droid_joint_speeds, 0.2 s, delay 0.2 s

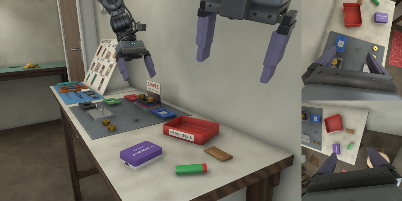R joints 5 50 -25 103 -66 -26 -100, 385 -269 231, 15 34 -93, 39 -89 -26, 94. L joints 54 44 -102 76 -30 12 -146, 439 198 148, 4 -54 -84, -99 -10 2, 94. Torso joints 726. Base. Camera 101 -534 277, 44 86 -27, 88 -47 -5

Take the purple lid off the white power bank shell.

[-0.27, -0.08, -0.06, 0.15, 0.46, -0.26, -0.15, 0.17, -0.16, 0.02, 0.05, -0.03, 0.22, 0.20, -0.08, 0.17, 0.000, 0.000, 0.000, 0.00]
